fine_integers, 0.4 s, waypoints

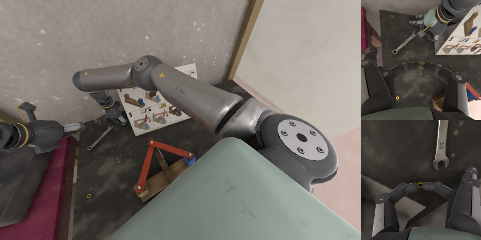R 664 -39 16, 1 0 -100, 89 45 1, 7, tips 0 -14 129, 23 93 137, 0 11 130, -23 94 136. L 544 96 208, 42 -42 -80, -37 -89 27, 7, tips 0 14 129, 23 -90 138, 0 -11 131, -23 -91 139. Base. Camera 114 -46 587, 48 -39 -79, -63 -78 0
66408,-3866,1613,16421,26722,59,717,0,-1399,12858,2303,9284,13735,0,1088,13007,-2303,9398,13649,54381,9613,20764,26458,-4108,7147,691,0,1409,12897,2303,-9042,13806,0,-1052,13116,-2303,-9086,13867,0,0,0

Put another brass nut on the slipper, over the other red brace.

66280,-3503,6788,16434,26743,-11,0,0,-917,12640,2303,8984,13935,0,288,12607,-2303,8893,13940,55527,9512,20700,26026,-136,6878,0,0,1203,12790,2303,-9015,13837,0,-748,12934,-2303,-9540,13467,2,-3,3
